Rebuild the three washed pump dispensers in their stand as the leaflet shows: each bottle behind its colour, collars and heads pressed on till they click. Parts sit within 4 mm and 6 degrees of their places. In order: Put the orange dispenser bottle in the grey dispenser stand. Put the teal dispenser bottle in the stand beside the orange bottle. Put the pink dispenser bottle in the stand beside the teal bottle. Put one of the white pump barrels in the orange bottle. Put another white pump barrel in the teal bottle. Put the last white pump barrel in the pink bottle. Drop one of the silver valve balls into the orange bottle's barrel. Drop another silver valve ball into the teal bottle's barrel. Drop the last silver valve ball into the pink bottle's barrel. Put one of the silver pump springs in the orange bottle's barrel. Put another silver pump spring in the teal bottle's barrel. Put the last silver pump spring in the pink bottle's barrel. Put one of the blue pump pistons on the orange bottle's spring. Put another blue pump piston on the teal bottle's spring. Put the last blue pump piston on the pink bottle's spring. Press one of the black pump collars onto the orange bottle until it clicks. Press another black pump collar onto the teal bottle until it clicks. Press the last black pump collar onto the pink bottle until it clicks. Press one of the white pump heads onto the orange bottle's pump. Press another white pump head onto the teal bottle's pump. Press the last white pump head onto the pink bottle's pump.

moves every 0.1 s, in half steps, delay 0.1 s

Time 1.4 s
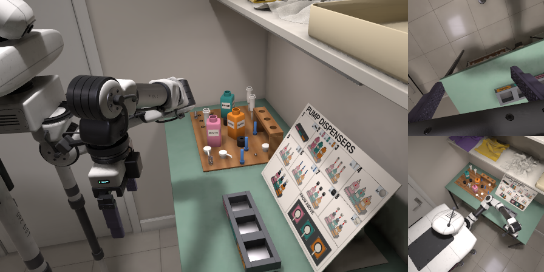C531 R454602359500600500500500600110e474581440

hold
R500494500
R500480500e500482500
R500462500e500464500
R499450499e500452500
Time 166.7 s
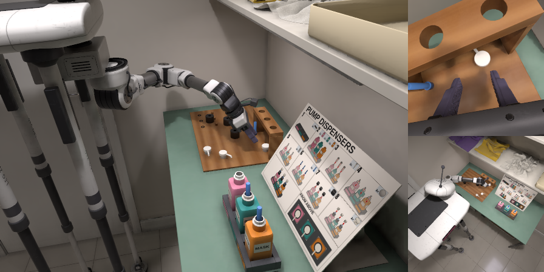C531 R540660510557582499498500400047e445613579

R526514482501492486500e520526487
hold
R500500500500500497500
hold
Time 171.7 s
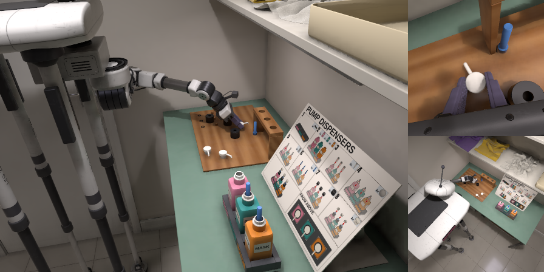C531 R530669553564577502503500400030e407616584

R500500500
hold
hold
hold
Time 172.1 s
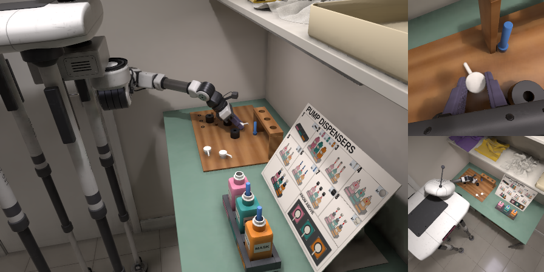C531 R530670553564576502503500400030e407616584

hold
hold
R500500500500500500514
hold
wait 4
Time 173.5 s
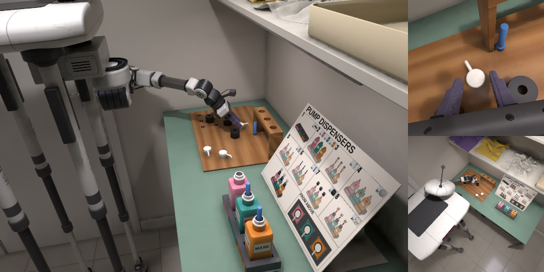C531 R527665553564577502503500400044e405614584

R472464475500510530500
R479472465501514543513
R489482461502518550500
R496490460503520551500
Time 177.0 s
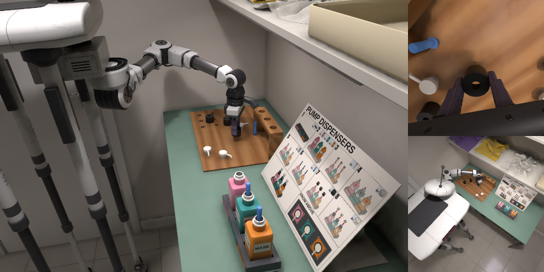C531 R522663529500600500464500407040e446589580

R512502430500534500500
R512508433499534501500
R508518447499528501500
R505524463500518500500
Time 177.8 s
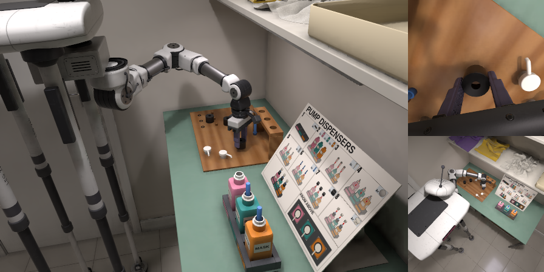C531 R524667512500600499438500421040e459591574

R500502500
R500504500
R500508500
R500510500
R500512500
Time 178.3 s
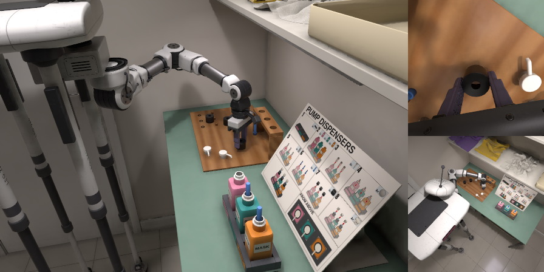C531 R524668512500600500438500421040e460592574

R501510501
R501510501
R500506500
R500500500
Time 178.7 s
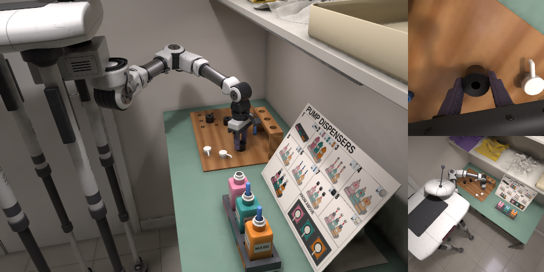C531 R524670512500600499438500421040e460593574

hold
hold
hold
hold
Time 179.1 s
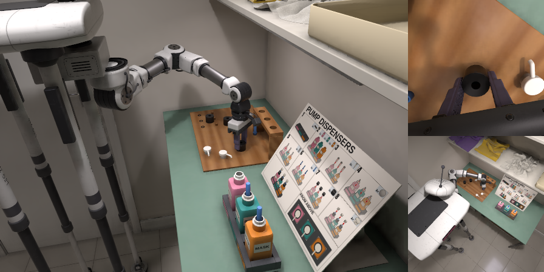C531 R524670512500600499438500421040e460593574

hold
R500500500500500500513
hold
hold
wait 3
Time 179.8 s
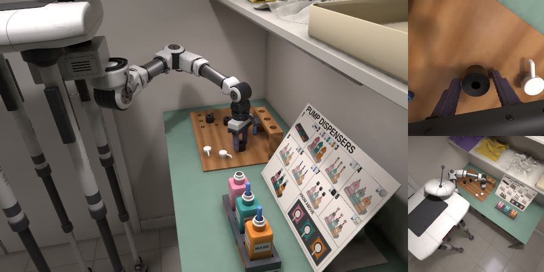C531 R524670512500600499438500421053e460593574

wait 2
R500478500
R500458503
R502450514500492500500
R504456531500482500495
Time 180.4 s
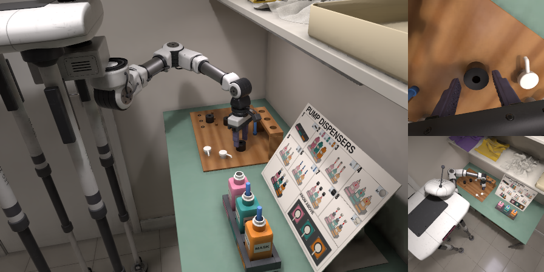C531 R524664512500600499439500421053e459590574

R506468554500470500500
R506482573500460500500
R507490582501456501500
R509494584501456501500
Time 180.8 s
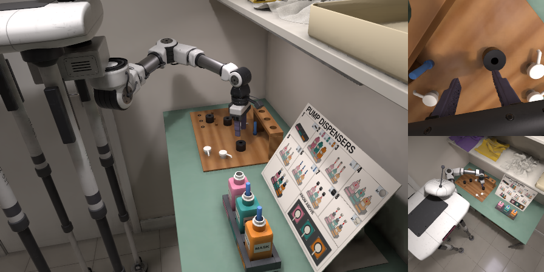C531 R526659524500600499458500409048e453587576

R507496582500456500500
R506498581500454500500
R507500582501454499500
R507502580501456499500
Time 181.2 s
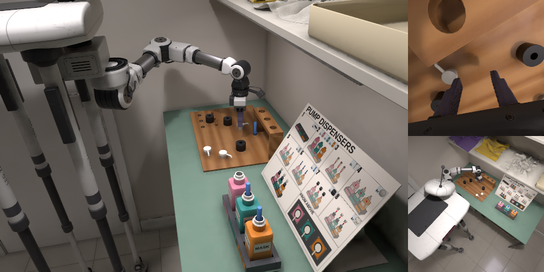C531 R527658541500600499489499401048e447586579

R507514564500466500500
R502522544500476500500
R502518523501488501500
hold
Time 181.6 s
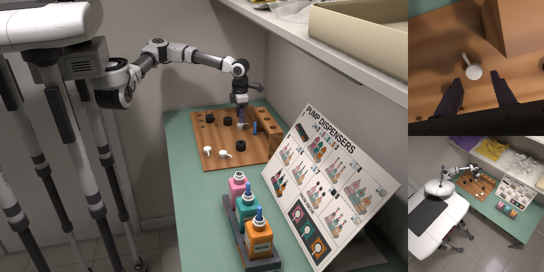C531 R528661553500600500511499401048e443587581

hold
hold
R500514497
R500528497
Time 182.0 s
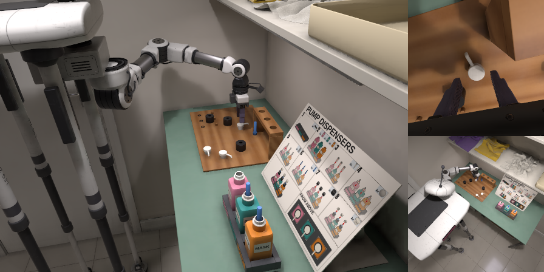C531 R529661553500600500512500401048e443587580

R500532497
R499528499
R499526499
R500524500
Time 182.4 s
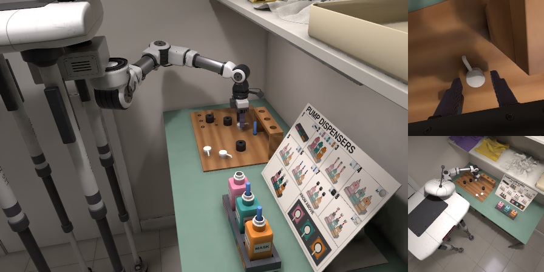C531 R529667552500600500512500401048e444590581

R500514500
R500506500
hold
R500500500500500500472
hold
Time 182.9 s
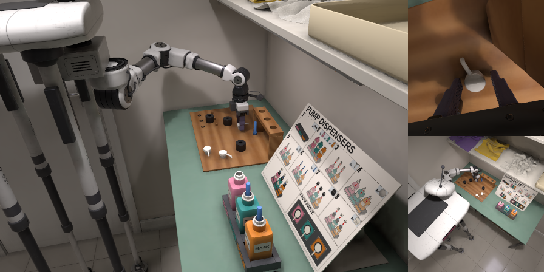C531 R529670552500600500512500401048e444591581

hold
hold
hold
hold
hold
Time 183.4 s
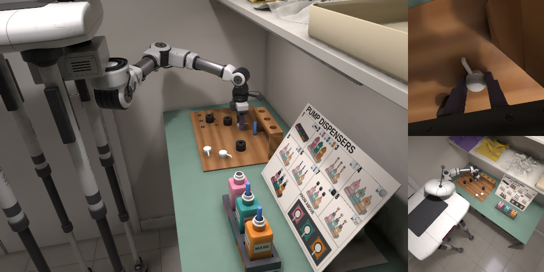C531 R529670552500600500512500401030e444591581

hold
R500478503
R500458508
R497450524
R494458541
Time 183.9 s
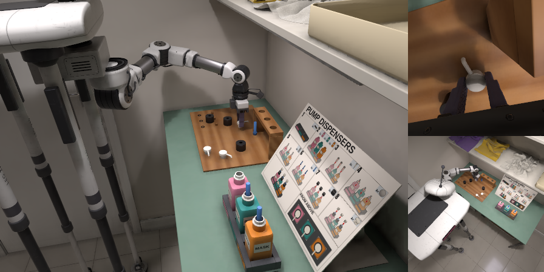C531 R529666553500600500511500401030e444589581

R489476569
R486494591e464508511
R483514604
R484524601
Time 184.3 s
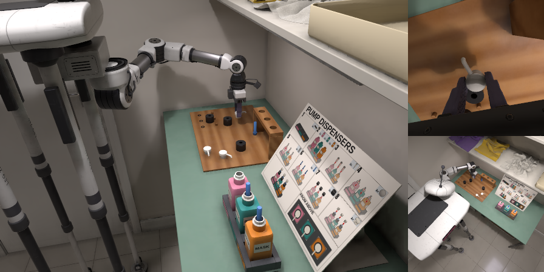C531 R527660566500600500512500401030e438587582

R489532577
R493534549501500499500
R498524521
hold
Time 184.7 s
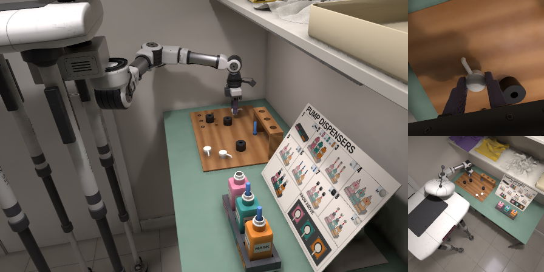C531 R525666582500600500512500401030e435592583

hold
hold
R500502500
R500506500
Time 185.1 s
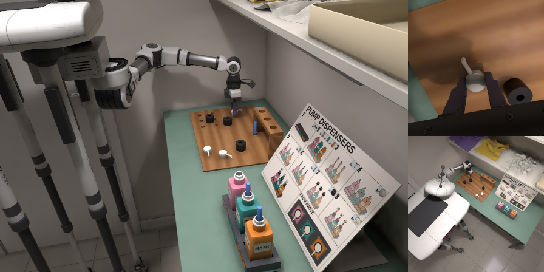C531 R524667583500600500512500401030e435592584

R500510500
R501510499
R501510499
R500510500
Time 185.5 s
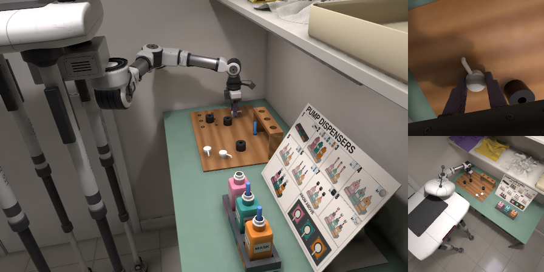C531 R524669583500600500512500401030e435593584

R500508500
R500500500
hold
hold
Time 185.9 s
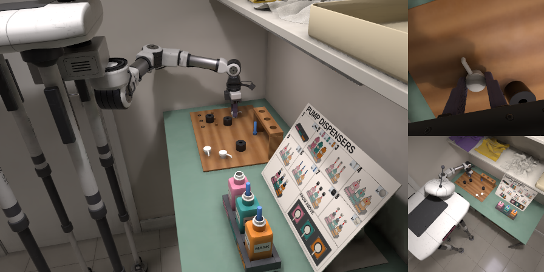C531 R524670583500600500512500401030e435594583

hold
hold
hold
R500500500500500500514
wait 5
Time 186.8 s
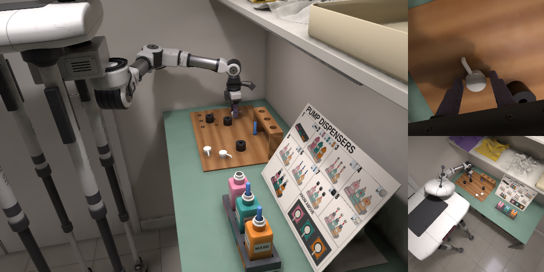C531 R524670583500600500512500401044e435594584

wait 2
R500498500
hold
Re497506500
Re497512500
Re497516500
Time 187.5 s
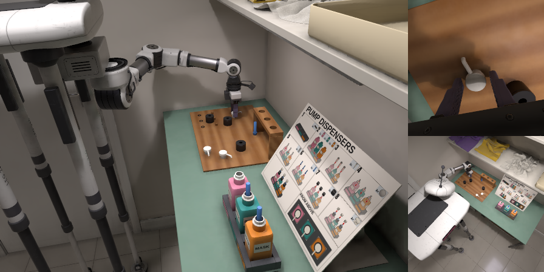C531 R524670583500600500512500401044e435594584

Re496512498
Re499520499
R500498500e497522497
Re497522497
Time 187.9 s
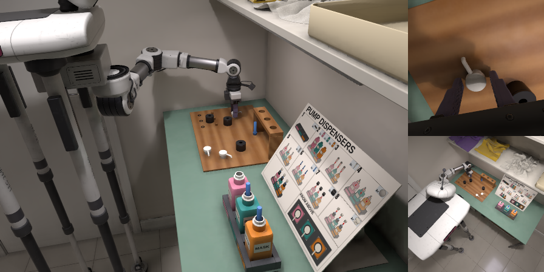C531 R524670583500600500512500401044e434597583

Re496522498
R500500500e499520499
Re500518497
Re500518497
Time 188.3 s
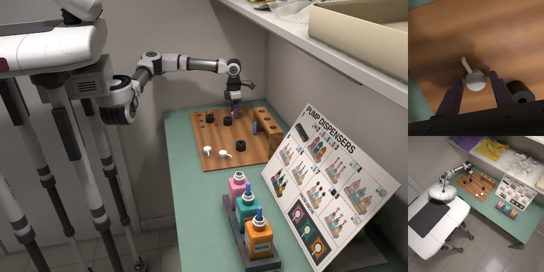C531 R524669583500600500511500401044e434602583

hold
R501500501e501508499
hold
hold
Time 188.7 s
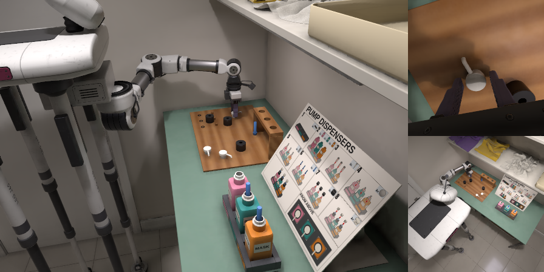C531 R524669583500600500512500401044e433604583

hold
hold
R499482499
R502462493500500497500
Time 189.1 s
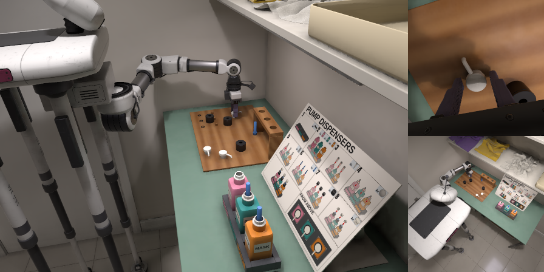C531 R524670583500600500512500401044e433605582

R508458476502500482500
R516470456505498466496
R522488437507498454500
R526500425507498445500
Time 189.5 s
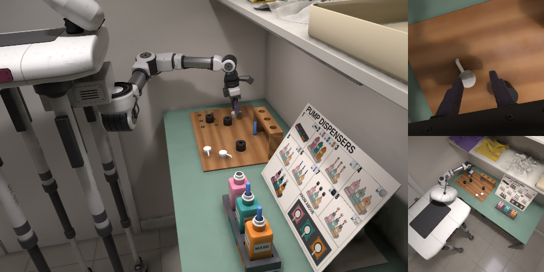C531 R526662577516599503512501401044e428602583

R527506419506500441500
R527506416507500439500e439542510
R526508415507500439500e451558509
R526508415507500439500e469586507
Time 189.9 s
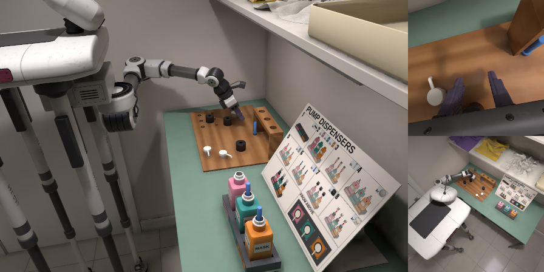C531 R532663560554584508513501401040e415606585

R525506418507500439500
R528504421507500442500
R530506441507498454500
R530510462504498469500
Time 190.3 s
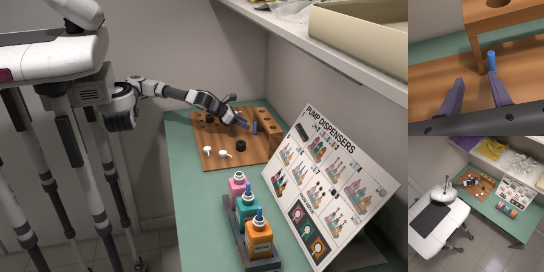C531 R537665543584553512514500401040e411635585

R522508483504500483500
hold
hold
hold
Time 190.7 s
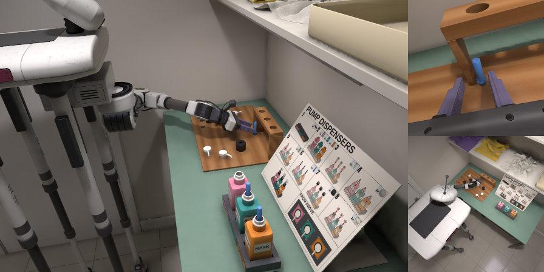C531 R540666541588547512514500401040e413642583

R510510502e508500500
R520518504e518502500
R527520506
R527516506
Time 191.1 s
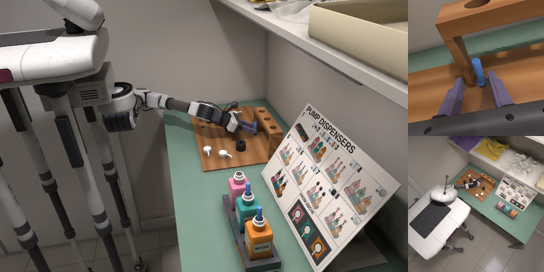C531 R543668541588547512514500401040e414642583

R522514504
R517510501
R510506502
hold
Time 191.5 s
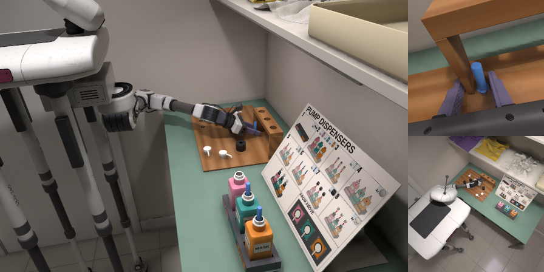C531 R547671542588547512514500401040e418644583

hold
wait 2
R500500503
R498500504
R498500507
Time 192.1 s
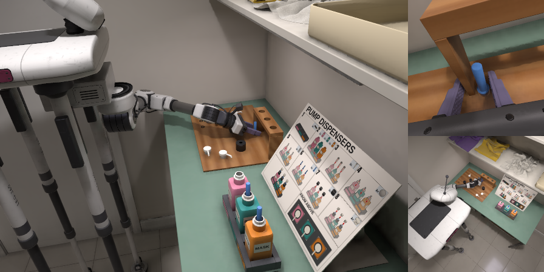C531 R547671542588547512514500401040e418644583

R498500507
R498500507
R500500506
R500500506
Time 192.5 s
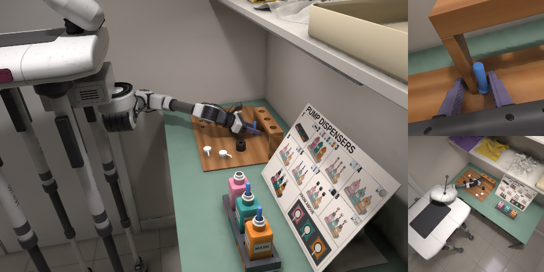C531 R547671543588547512514500401040e417644583

R500500506
R500500500
hold
hold
